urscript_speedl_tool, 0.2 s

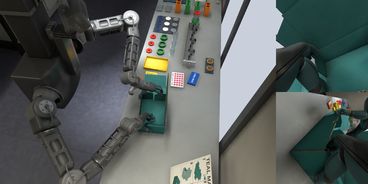R 45 1135 571, 58 81 -10, 10 5 99, 46, tips 14 16 124, 21 78 125, 4 77 125, -13 74 122. L 55 1097 752, 11 99 0, -99 11 -9, 96, tips 14 23 117, 21 -116 118, 4 -114 120, -12 -117 115. Base. Camera 1178, -2 81 58, 100 2 0

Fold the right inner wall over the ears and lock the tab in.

speedl(in_tool([0.003, 0.006, 0.004, 0.12, 0.02, 0.12]), a=5) # right
rq_move(135) # right
set_thumb([-0.001, -0.006, 0.000]) # right
set_index([0.000, 0.006, 0.000]) # right
set_middle([0.000, 0.000, 0.000]) # right
set_ring([0.000, 0.000, 0.000]) # right
speedl(in_tool([0.000, 0.000, 0.000, 0.00, 0.00, 0.00]), a=5) # left
rq_move(0) # left
set_thumb([0.000, 0.000, 0.000]) # left
set_index([0.000, 0.000, 0.000]) # left
set_middle([-0.002, -0.006, -0.006]) # left
set_ring([0.000, 0.000, 0.000]) # left
set_base([0.000, 0.000, 0.00])
